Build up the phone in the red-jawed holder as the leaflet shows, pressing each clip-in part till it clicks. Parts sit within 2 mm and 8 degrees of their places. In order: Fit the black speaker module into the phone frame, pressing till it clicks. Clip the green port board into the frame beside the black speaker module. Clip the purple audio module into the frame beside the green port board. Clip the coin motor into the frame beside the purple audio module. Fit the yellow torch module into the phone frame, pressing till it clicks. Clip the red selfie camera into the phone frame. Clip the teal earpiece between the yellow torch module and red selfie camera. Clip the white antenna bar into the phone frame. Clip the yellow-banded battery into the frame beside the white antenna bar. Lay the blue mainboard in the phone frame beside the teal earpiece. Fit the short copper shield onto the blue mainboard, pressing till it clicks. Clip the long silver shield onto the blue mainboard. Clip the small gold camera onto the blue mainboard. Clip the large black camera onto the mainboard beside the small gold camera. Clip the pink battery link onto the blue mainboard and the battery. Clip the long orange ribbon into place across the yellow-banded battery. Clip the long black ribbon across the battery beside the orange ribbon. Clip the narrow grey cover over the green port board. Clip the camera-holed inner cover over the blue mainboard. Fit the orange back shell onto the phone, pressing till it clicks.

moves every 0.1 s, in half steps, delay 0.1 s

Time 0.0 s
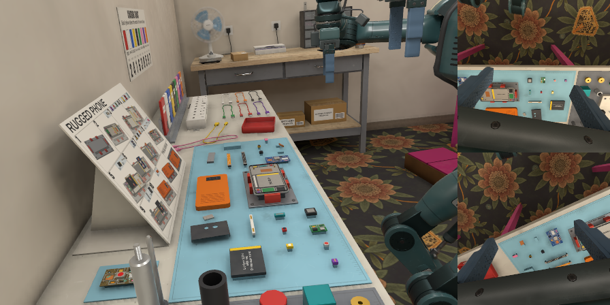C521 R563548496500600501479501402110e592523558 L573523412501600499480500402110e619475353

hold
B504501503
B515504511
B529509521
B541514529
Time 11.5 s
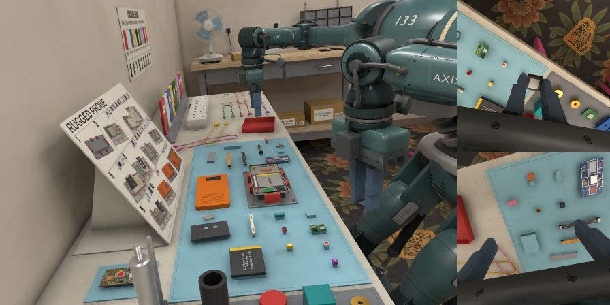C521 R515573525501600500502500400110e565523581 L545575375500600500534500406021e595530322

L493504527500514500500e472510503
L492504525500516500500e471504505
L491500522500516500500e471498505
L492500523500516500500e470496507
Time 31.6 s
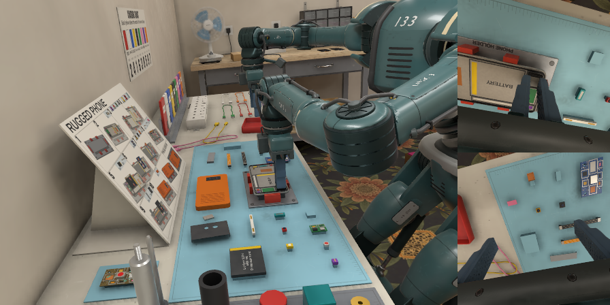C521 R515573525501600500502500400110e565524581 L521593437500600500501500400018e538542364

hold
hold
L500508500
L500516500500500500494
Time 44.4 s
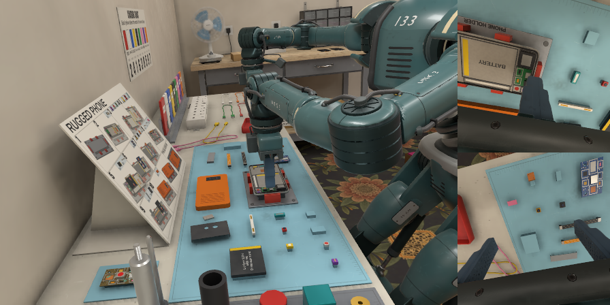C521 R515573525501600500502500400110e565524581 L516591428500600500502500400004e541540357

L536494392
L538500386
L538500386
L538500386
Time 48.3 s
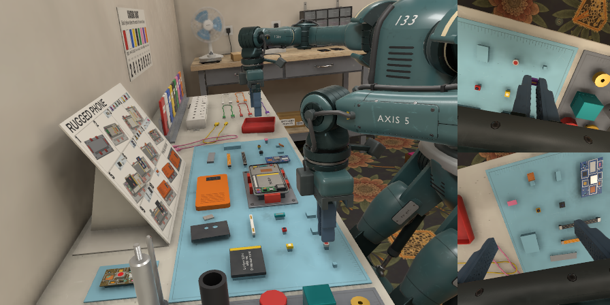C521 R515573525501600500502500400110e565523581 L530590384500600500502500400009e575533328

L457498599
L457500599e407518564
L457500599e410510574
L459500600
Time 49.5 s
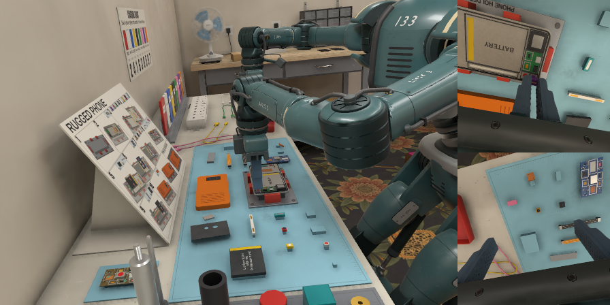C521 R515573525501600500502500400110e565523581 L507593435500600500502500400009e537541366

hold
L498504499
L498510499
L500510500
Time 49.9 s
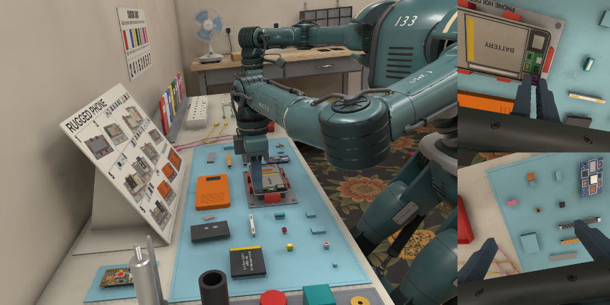C521 R515573525501600500502500400110e565523581 L507593435500600500502500400009e537541366

L500508500
L500506500
L500504500500500500514
L500502500500500500504
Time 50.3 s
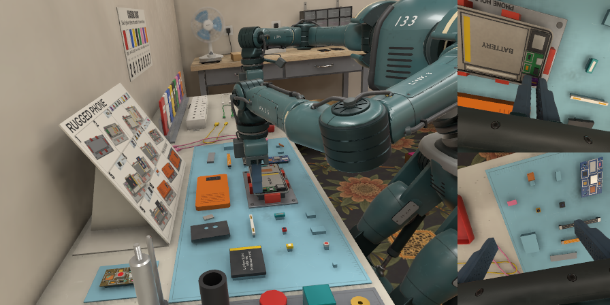C521 R515573525501600500502500400110e565523581 L507595435500600500502500400009e537542366

hold
hold
hold
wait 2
L500492500
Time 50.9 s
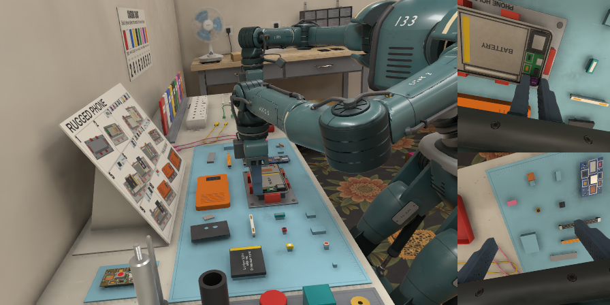C521 R515573525501600500502500400110e565523581 L507595435500600500502500400013e537542366

L500486500500500500487
L500490500
hold
hold
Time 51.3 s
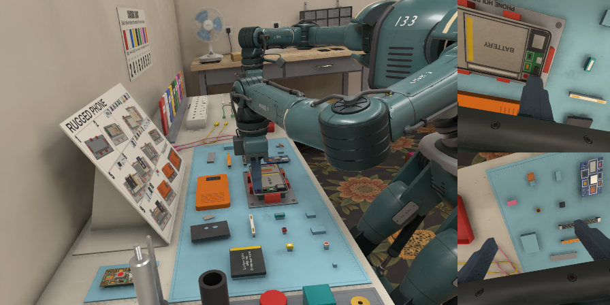C521 R515573525501600500502500400110e565523581 L507594435500600500502500400000e537542366

hold
L502502501
L502504501
L500504500
L500504500
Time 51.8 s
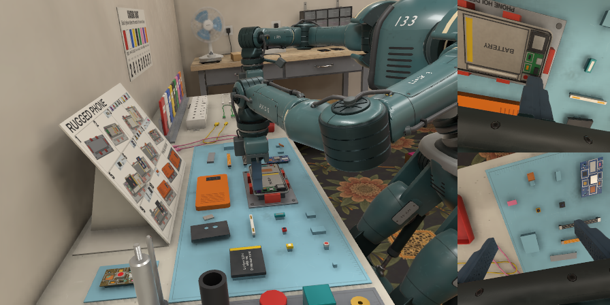C521 R515573525501600500502500400110e565523581 L507594435500600500502500400000e537542366

hold
L500504500
L500504500
L500504500
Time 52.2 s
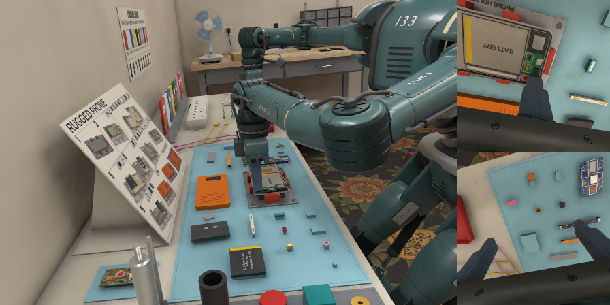C521 R515573525501600500502500400110e565523581 L507595435500600500502500400000e537542366

L500504500
hold
hold
hold
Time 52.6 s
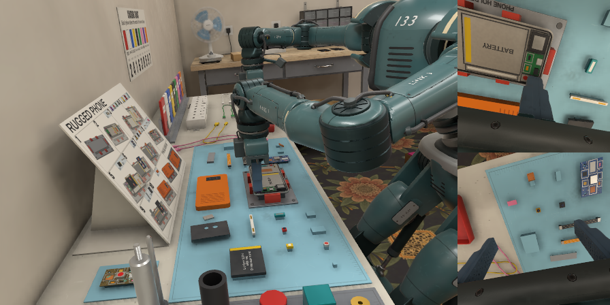C521 R515573525501600500502500400110e565523581 L507595435500600500502500400000e537542366

hold
hold
L500496500
L503486497
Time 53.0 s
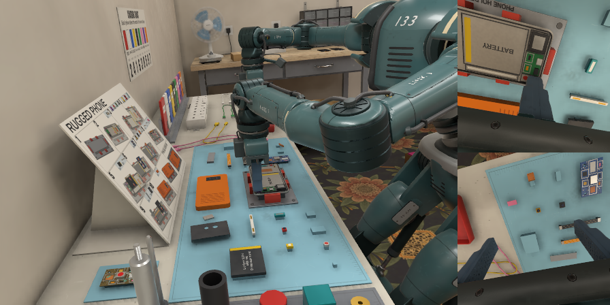C521 R515573525501600500502500400110e565524581 L507595435500600500502500400000e537542366

L514476477e508482475
L526474452500500500525
L539484427
L548494413
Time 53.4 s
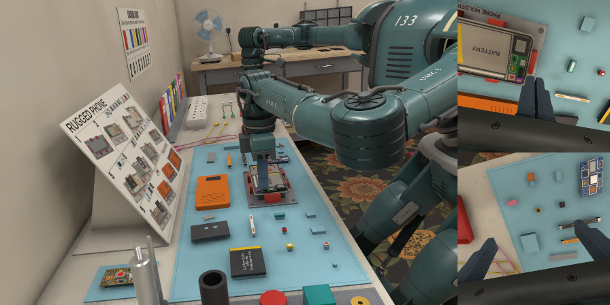C521 R515573525501600500502500400110e565523581 L513590425500600500502500400010e542539356

L552500406
L552500406
L552502406
L552502406498500499500
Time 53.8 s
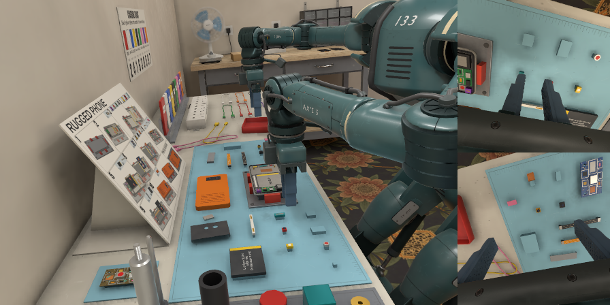C521 R515573525501600500502500400110e565523581 L523590408500600501502501400025e554538342

L552504406
L548510413
L531524443
L514534475
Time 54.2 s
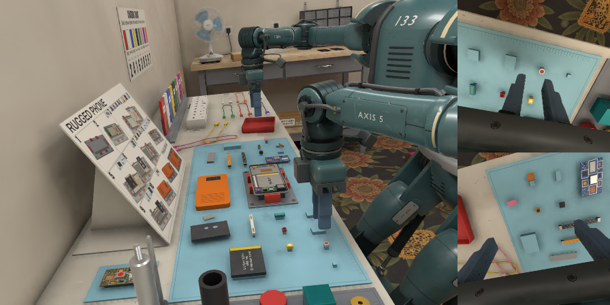C521 R515573525501600500502500400110e565523581 L534592388500600500502500400025e575534328

L504526493
L501510498
hold
hold
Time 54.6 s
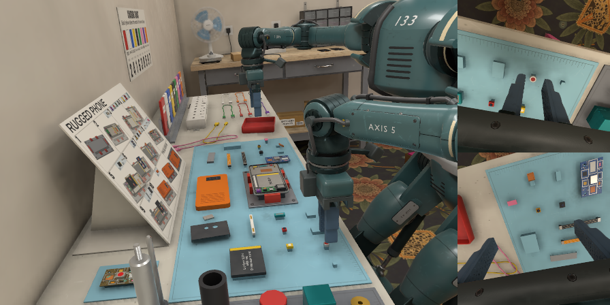C521 R515573525501600500502500400110e565523581 L535596387500600500502500400025e579534326

L500512500
L500524500e498498499
L500522500e497502501
L499512502e497502501
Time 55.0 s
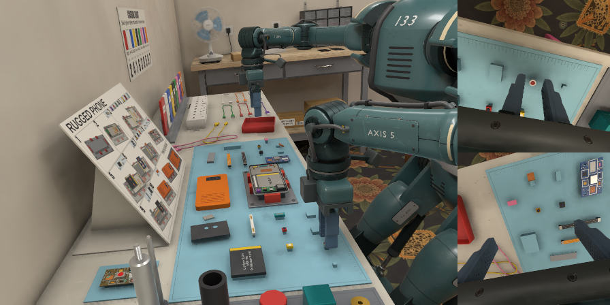C521 R515573525501600500502500400110e565523581 L535599387500600500502500400025e578534326

hold
L500502500
hold
L500502500500500500484
L500500500
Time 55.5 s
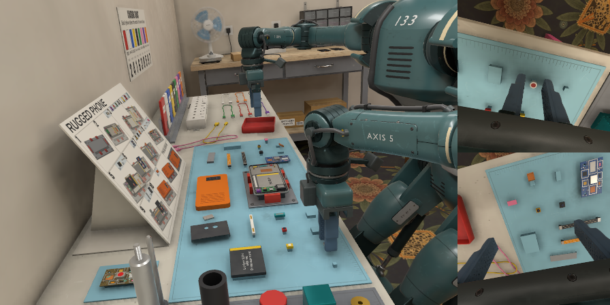C521 R515573525501600500502500400110e565523581 L535600387500600500502500400023e578535327

hold
hold
hold
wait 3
L500490500
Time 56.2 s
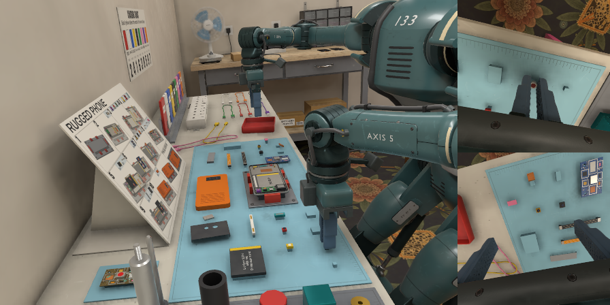C521 R515573525501600500502500400110e565523581 L535600387500600500502500400010e578535327

L499478502500498500500
L493458515500482500500
L482444534500462500500
L466458565500440500500
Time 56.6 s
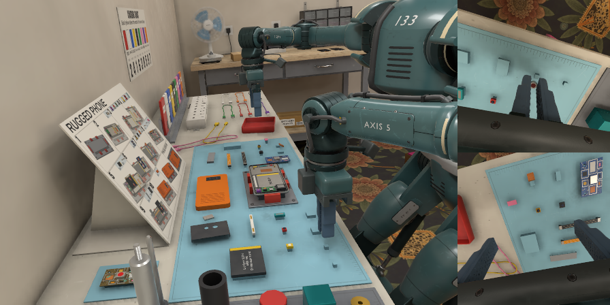C521 R515573525501600500502500400110e565523581 L533592390500600500516500401010e574534328

L452484589500424500500
L448498601500416500500
L447500603502414501500e406520581
L449500603502414501500
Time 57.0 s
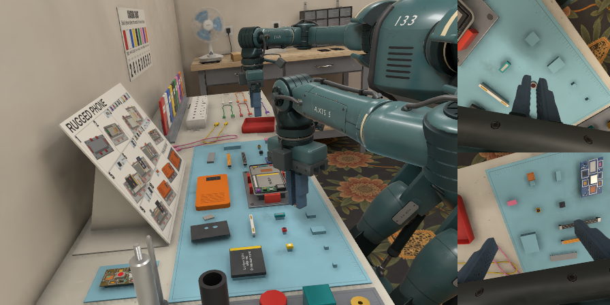C521 R515573525501600500502500400110e565523581 L522590411500600500569500428010e553539343

L450500601500414500500
L448500601500414500500
L449502597499418502500
L464512572499438502500
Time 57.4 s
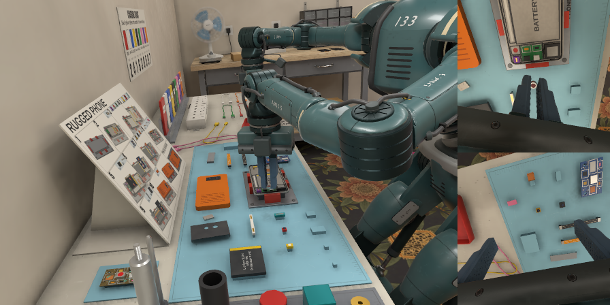C521 R515573525501600500502500400110e565523581 L512590430501600500597499476010e541542359

L477520543501460503500
L490516518501480503500
L496506505
hold
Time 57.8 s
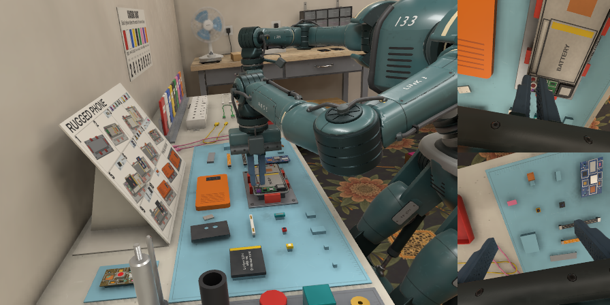C521 R515573525501600500502500400110e565523581 L508593439500600499600500502010e536545370

hold
L500506500
L500510500
L500510500
L500508500
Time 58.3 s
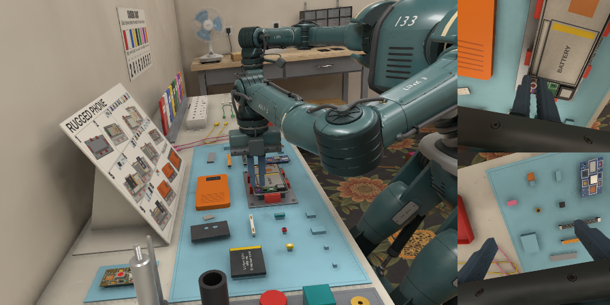C521 R515573525501600500502500400110e565523581 L508594439500600500600500501010e536546370

L500506500
L500504500500500500504
hold
hold
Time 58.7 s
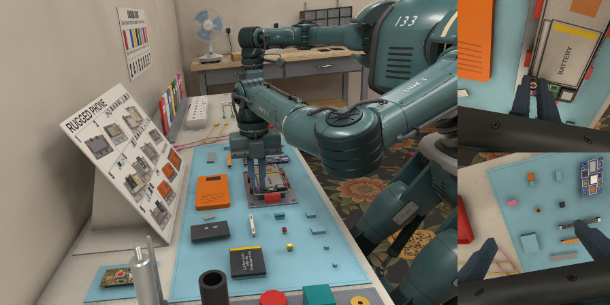C521 R515573525501600500502500400110e565523581 L508595439500600500600500501014e537546370

hold
L500494500
L500488500500500500486
hold
hold
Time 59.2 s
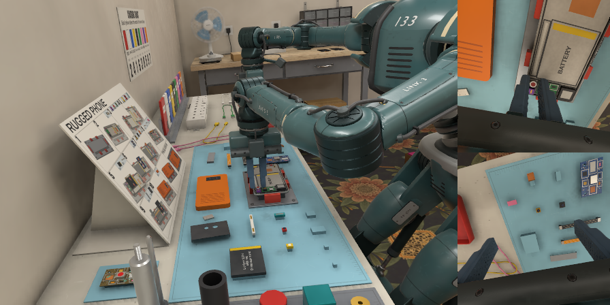C521 R515573525501600500502500400110e565523581 L508594439500600500600500501010e536546370

L500500500
hold
L500502500
L499504502e498494499
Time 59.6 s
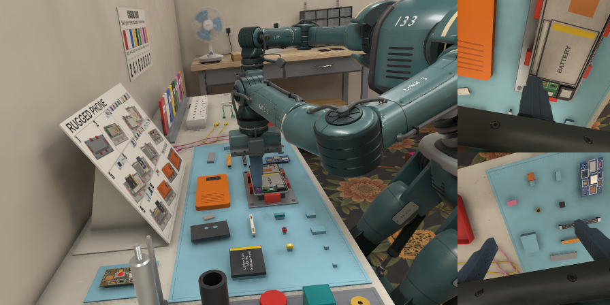C521 R515573525501600500502500400110e565523581 L508594439500600500600500501000e536546370

L499504502
L500502500
L500504500
L500504500
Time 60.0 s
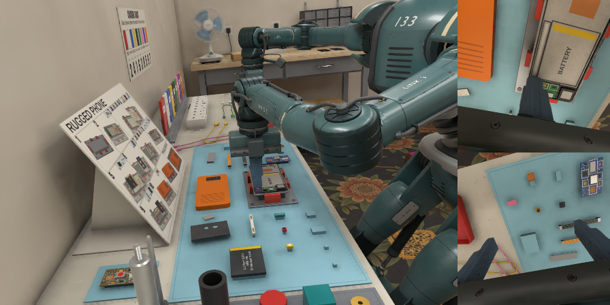C521 R515573525501600500502500400110e565524581 L508594439500600500600500501000e536545370

L500504500
L502506501
hold
L500504500
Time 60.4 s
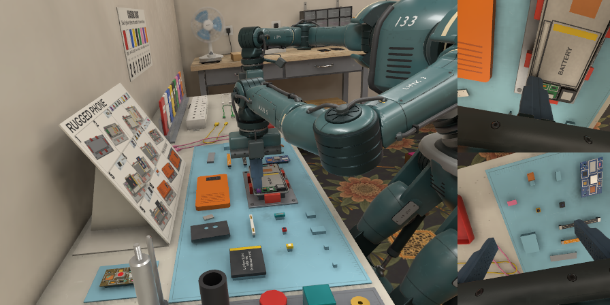C521 R515573525501600500502500400110e565524581 L508595439500600500600500501000e536545370

hold
hold
L500496500
L501486496500504500500
L506476475500526500500
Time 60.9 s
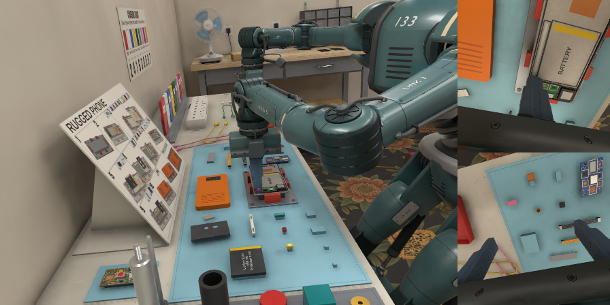C521 R515573525501600500502500400110e565524581 L508594439500600500600500501000e536545370

L511472447500550500524
L514482420500568500500
L519494405501578498500
L521500399501584498500
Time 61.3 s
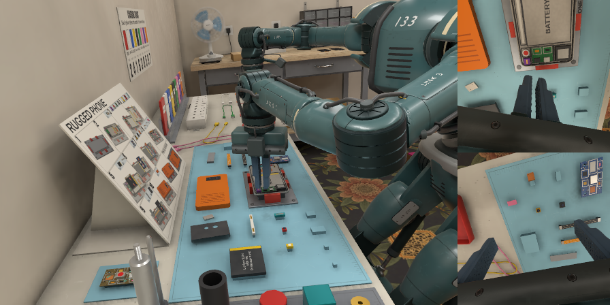C521 R515573525501600500502500400110e565524581 L510590426500600500592500462012e540542360

L521500399500586500500e560476419
L520500401498586499500
L519500399498586499500
L521508399498586499500
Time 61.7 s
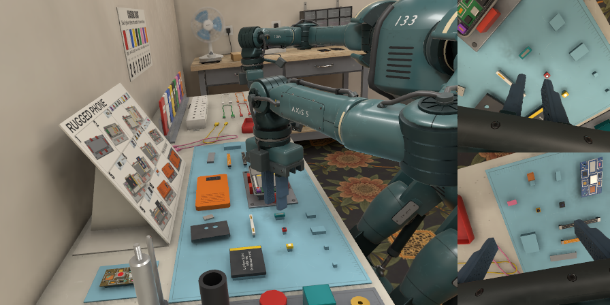C521 R515573525501600500502500400110e565523581 L515590404500600500551500414024e553537343

L520514408500580500500
L511528441500556500500
L504538476498530499500
L501528496498512499500
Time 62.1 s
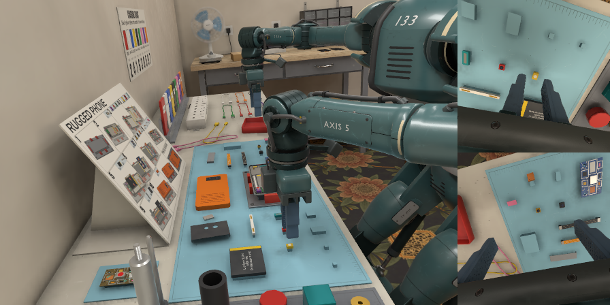C521 R515573525501600500502500400110e565523581 L518596388500600500502500400024e568536332

hold
hold
hold
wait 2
L503510499
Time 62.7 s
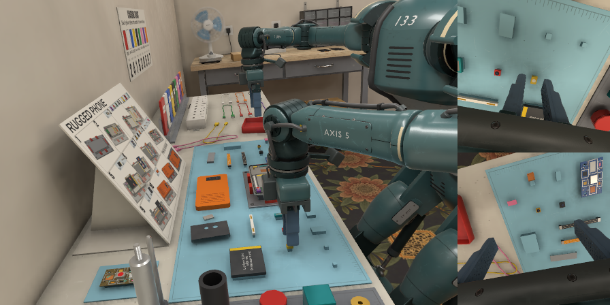C521 R515573525501600500502500400110e565523581 L518597388500600500501500400024e568536332

L505520497501498498500
L504518499
L502512501
hold
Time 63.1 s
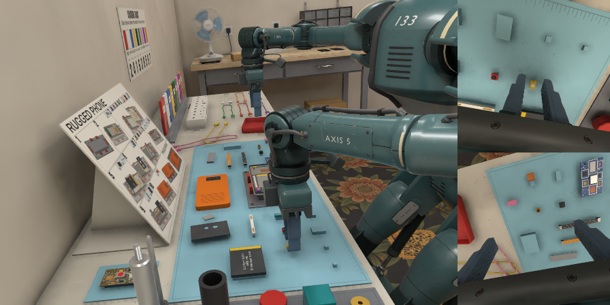C521 R515573525501600500502500400110e565523581 L519600388501600500502500400024e568538332

hold
L500500500500500500484
hold
hold
